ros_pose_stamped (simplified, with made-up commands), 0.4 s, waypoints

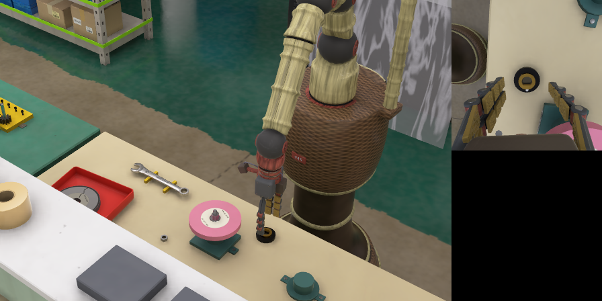R 587 168 67, 1 0 -100, 96 29 1, 78. Camera 1714 1014 1431, -59 -52 -62, -67 74 0
pose: {position: {x: 0.5871, y: 0.1680, z: 0.0674}, orientation: {x: 0.597, y: 0.802, z: 0.004, w: 0.003}}
gripper: {position: 0.0782}

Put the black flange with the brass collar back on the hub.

pose: {position: {x: 0.5885, y: 0.1683, z: 0.0632}, orientation: {x: 0.597, y: 0.802, z: 0.004, w: 0.003}}
